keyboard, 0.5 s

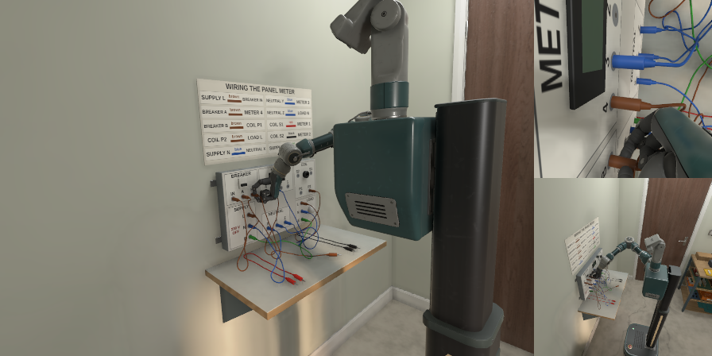R -69 225 1039, -94 33 2, 33 92 22, 0, tips 14 36 105, 18 57 109, 7 45 62, -10 43 55, -22 41 51. Base. Camera 474, -1 15 99, 100 6 0

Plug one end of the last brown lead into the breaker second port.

> d1 f1 thumb -2 -20 11 index -5 20 13 middle 0 -1 6 ring 0 -2 5 little 1 -1 3
